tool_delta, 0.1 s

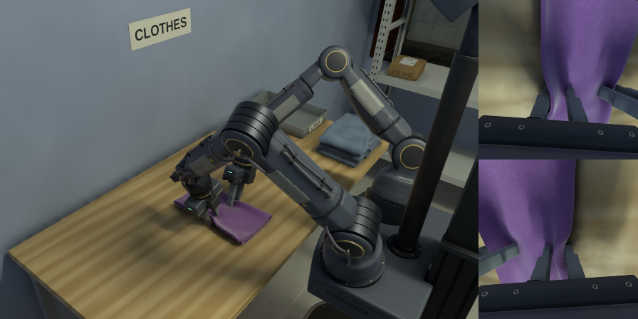R 8 824 1024, -20 94 -26, 59 33 74, 21. L -54 823 949, 20 95 25, 59 -32 74, 24. Base. Camera 842, 2 55 84, 100 -3 0

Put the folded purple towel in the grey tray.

R500499502506500500497 L500502502494500500498 B500500500
